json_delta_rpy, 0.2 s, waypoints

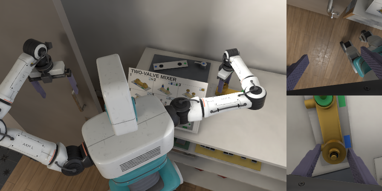R 236 -639 71, 0 0 -100, -40 92 0, 64. L 330 190 444, 0 0 -100, -34 -94 0, 128. Base. Camera -458 91 1337, 55 -19 -81, -43 -90 -8

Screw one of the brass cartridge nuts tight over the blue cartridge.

{"right": {"position": {"x": 0.3, "y": -0.3, "z": 0.3}, "rotation": {"roll": 0.0, "pitch": 0.0, "yaw": 29.8}}, "left": {"position": {"x": 0.3, "y": -0.3, "z": 0.3}, "rotation": {"roll": 0.1, "pitch": 0.2, "yaw": 0.7}}, "base": {"forward": -0.5, "left": -0.1, "turn_left": 0.0}}
